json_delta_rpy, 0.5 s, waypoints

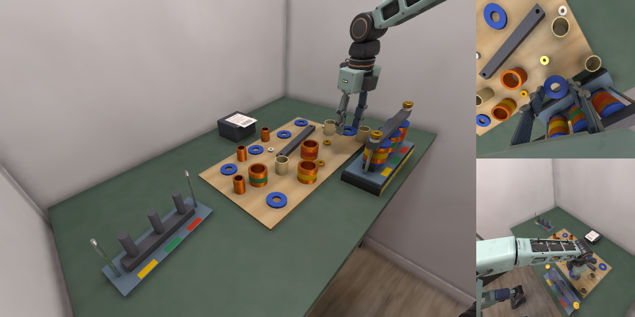R 649 -51 911, 0 0 -100, -12 -99 0, 56. Base. Camera 237 562 1276, 74 -36 -57, -50 -86 -9

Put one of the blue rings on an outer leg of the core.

{"arm": {"position": {"x": -0.3, "y": 0.0, "z": 10.6}, "rotation": {"roll": 0.0, "pitch": 0.2, "yaw": 0.0}, "grip": 0.36}}
